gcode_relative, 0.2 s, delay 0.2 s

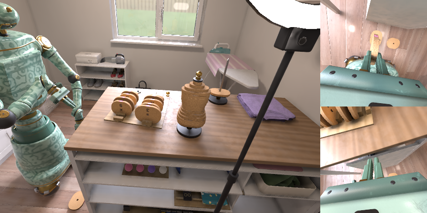R 447 -69 872, 69 3 -73, 1 -100 -4, 6. L 340 106 457, 17 -15 -97, 0 -99 15, 15. Base. Camera 1070 -871 1443, -8 84 -53, 99 12 5

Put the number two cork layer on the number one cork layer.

T1 G91 G1 X41.9 Y24.0 Z13.8 A-0.6 B-6.6 C-1.0 S21.0
T2 G91 G1 X0.0 Y0.0 Z0.0 A0.0 B0.0 C0.0 S0.3
